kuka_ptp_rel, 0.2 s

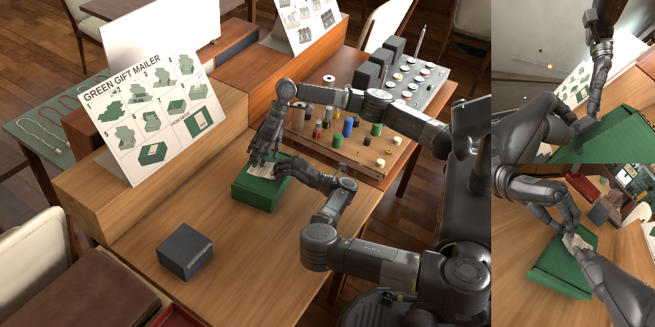R joints 94 31 -72 52 102 -83 -60, 644 -222 851, -2 -12 -99, 19 97 -13, 30, tips 55 104 74, 27 143 97, 5 156 99, -17 145 98, -40 123 85. L joints 88 -1 -107 92 -20 -99 105, 588 -111 882, 88 0 -47, -47 0 -88, 0, tips 14 -41 123, 19 -51 125, 4 -52 125, -12 -47 121, -27 -49 109. Torso joints 174. Base. Camera 326 819 1858, 27 -66 -70, -92 -38 0

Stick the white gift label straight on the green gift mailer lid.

R: PTP_REL {A1 -0.19, A2 -0.15, A3 0.01, A4 -0.20, A5 -0.10, A6 0.14, A7 -0.12}
R: GRIP(29.6)
R: SET_middle({middle_x 0.5, middle_y 1.2, middle_z -0.8})
L: PTP_REL {A1 0.00, A2 0.06, A3 0.02, A4 -0.06, A5 0.02, A6 0.12, A7 0.05}
SET_base({forward -0.2, left -0.2, turn_left -0.06})
